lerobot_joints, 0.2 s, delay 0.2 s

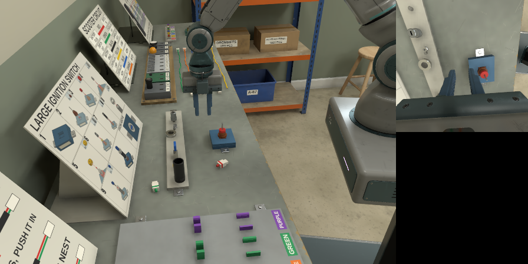R joints 24 37 18 109 -18 37 -95, 536 -81 93, 0 0 -100, -98 -18 0, 25. Torso joints 564. Base. Camera 404 759 567, 15 -83 -54, -99 -15 -4
{"j1.pos": 23.6, "j2.pos": 36.9, "j3.pos": 17.9, "j4.pos": 109.4, "j5.pos": -18.2, "j6.pos": 36.6, "j7.pos": -94.7, "grip.pos": 23, "t1.pos": 563.7, "forward.pos": 0.0, "left.pos": 0.0, "turn_left.pos": 0.0}

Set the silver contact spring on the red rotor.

{"j1.pos": 21.6, "j2.pos": 49.7, "j3.pos": 16.0, "j4.pos": 89.3, "j5.pos": -17.9, "j6.pos": 44.0, "j7.pos": -93.3, "grip.pos": 23, "t1.pos": 563.8, "forward.pos": 0.0, "left.pos": 0.0, "turn_left.pos": 0.0}
